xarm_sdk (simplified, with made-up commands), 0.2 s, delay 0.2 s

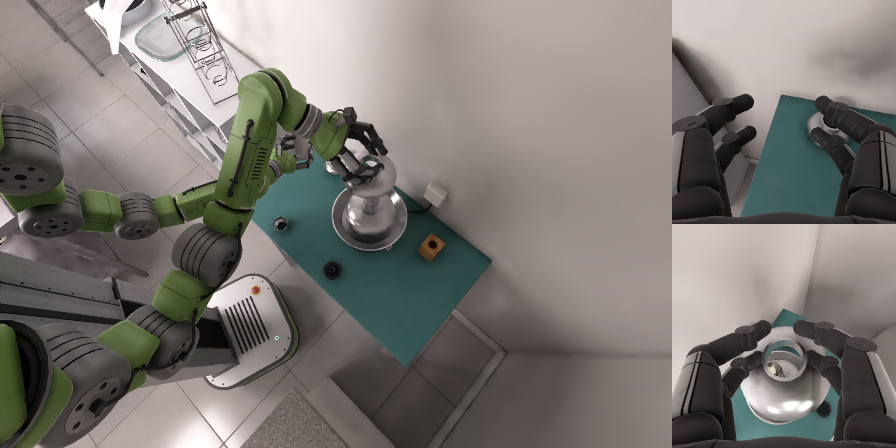R 647 -40 471, 60 -54 -59, -66 -75 0, 20, tips 19 -19 144, 18 17 144, -18 29 146, -18 -29 146. L 588 301 133, 78 46 -43, 51 -86 0, 59, tips 18 37 146, 18 -38 146, -18 -38 146, -18 38 146. Base. Camera 424 -336 1065, 14 34 -93, 88 -47 -4
right.set_servo_cartesian([646.7, -39.9, 471.0, 179.9, -53.9, -41.5])
right.set_gripper_position(136)
right.move_thumb(18.5, -19.3, 144.2)
right.move_index(18.4, 16.9, 143.7)
right.move_middle(-18.4, 29.2, 146.2)
right.move_ring(-18.4, -29.2, 146.5)
left.set_servo_cartesian([587.8, 301.2, 133.2, -179.9, -64.3, 30.5])
left.set_gripper_position(397)
left.move_thumb(18.5, 37.3, 146.5)
left.move_index(18.4, -37.5, 146.3)
left.move_middle(-18.4, -37.6, 146.4)
left.move_ring(-18.4, 37.6, 146.3)
base.move(0.0, 0.0, 0.0)

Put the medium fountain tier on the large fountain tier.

right.set_servo_cartesian([648.6, -9.1, 457.8, 180.2, -53.9, -41.7])
right.set_gripper_position(132)
right.move_thumb(18.5, -19.1, 144.2)
right.move_index(18.4, 16.0, 143.1)
right.move_middle(-18.4, 15.9, 143.3)
right.move_ring(-18.4, -15.6, 143.5)
left.set_servo_cartesian([587.9, 301.7, 133.0, -179.9, -64.3, 30.5])
left.set_gripper_position(400)
left.move_thumb(18.5, 37.6, 146.5)
left.move_index(18.4, -37.8, 146.3)
left.move_middle(-18.4, -38.3, 146.2)
left.move_ring(-18.4, 37.9, 146.3)
